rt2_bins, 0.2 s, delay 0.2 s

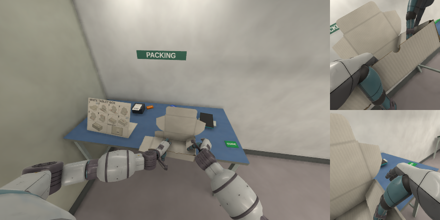R 689 -50 868, 46 45 -76, 74 -67 5, 119, tips 22 -10 151, 30 129 153, 6 131 154. L 626 160 792, 38 -6 -92, -91 13 -39, 116, tips 23 8 151, 30 -125 155, 6 -130 155. Base. Head 17 36. Camera 130 25 1551, 78 23 -58, 29 -96 0

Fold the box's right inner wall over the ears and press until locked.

0 128 128 128 128 128 128 2 128 128 128 128 128 128 128 128 128 128 128 128 128 128 128 38 128 128 128 128 128 128 128 127 127 128 128 128 128 128
